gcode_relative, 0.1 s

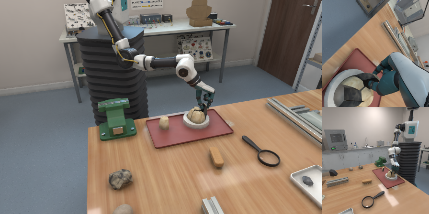R 574 -328 85, 10 -24 -97, 88 48 -2, 6, tips 15 32 124, 15 61 125, 7 45 63, -10 43 56, -22 42 50. Base. Camera 587 -1259 660, -21 82 -54, 97 23 -2

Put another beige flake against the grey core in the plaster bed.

G91 G1 X-0.1 Y-0.2 Z-1.5 A0.0 B0.0 C0.0 S0.0
